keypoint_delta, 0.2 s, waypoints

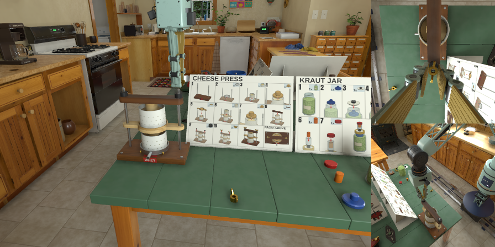R -30 192 807, 0 100 -1, 28 1 96, 21. Base. Camera 491, -1 40 91, 100 2 0

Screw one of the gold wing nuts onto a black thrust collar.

R501502499504500523492499483 B500500500
